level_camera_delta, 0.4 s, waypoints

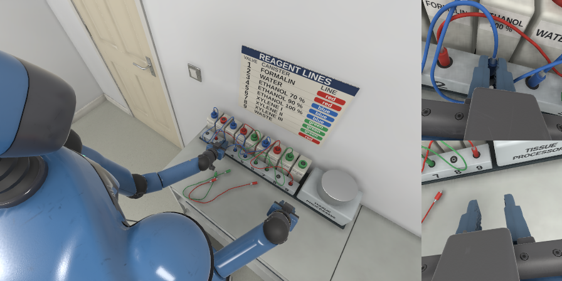R 246 858 263, 42 74 52, 78 0 -62, 34. L 16 987 664, 50 42 76, 84 0 -55, 11. Base. Camera 1065, -5 82 57, 100 6 0

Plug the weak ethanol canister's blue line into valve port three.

R502501501500500500500 L499523499496501503489 B500500500
